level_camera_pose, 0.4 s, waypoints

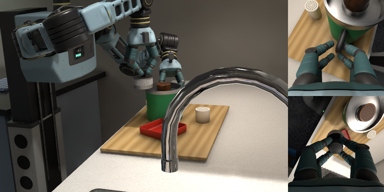R -15 264 1250, 1 100 1, 94 -1 34, 14, tips 19 -15 129, 19 15 130, -19 11 130, -19 -13 130. L 86 397 1454, 2 76 -64, -100 0 -3, 8, tips 18 12 132, 19 -12 131, -19 -12 131, -19 12 131. Camera 473, -1 27 96, 100 4 0
R496566563501600501594499534014t500500500i500500500m500500500r500500500 L522599613502576436400500497008t500500500i500500500m500500500r500500500

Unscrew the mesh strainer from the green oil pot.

R484586545500600500600500500000t499519491i501469481m501473484r501529483 L522599614502576436400500497007t500500499m500499500r500499500
